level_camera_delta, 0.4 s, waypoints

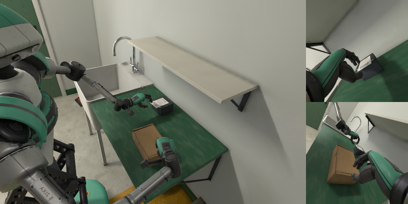R 61 676 534, -5 90 42, -11 -43 90, 20, tips 15 27 125, 24 61 126, 6 62 125, -10 40 66, -22 40 59. L 0 704 939, 57 70 42, -57 71 -41, 29, tips 15 -25 124, 24 -69 125, 6 -69 125, -10 -41 66, -21 -39 59. Base. Camera 807, 3 59 81, 100 -5 0

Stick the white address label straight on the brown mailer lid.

R500500499500500500484t500509500i500491500m500492500r500500499l500500500 L500500498500500500501t500501500i500500500m500500500r500500500l500500500 B500500500
